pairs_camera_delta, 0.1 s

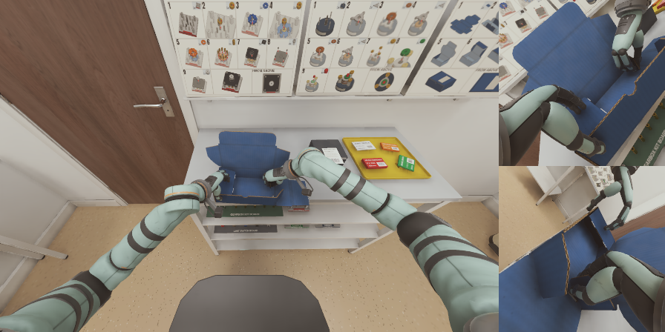R 82 71 642, -2 46 89, -99 -11 4, 0, tips 15 32 104, 17 42 104, 3 41 103. L -89 76 581, 18 44 88, -26 88 -38, 56, tips 13 0 105, 18 -69 105, 4 -69 105. Base. Head 0 45. Camera 549, 0 -65 -76

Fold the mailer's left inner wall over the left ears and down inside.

R: position x=+1 y=+5 z=+6 rotation rx=-0.3 ry=+0.2 rz=-0.5 thumb thumb_x=+1 thumb_y=+25 thumb_z=-13 index index_x=+0 index_y=-15 index_z=-8 middle middle_x=+1 middle_y=-5 middle_z=-3 | L: position x=-1 y=+5 z=+10 rotation rx=-8.1 ry=+0.8 rz=+4.0 grip=-1 thumb thumb_x=+0 thumb_y=+0 thumb_z=+0 index index_x=+0 index_y=+0 index_z=+0 middle middle_x=+0 middle_y=+0 middle_z=+0 | base forward=+0 left=+0 turn_left=+0.0
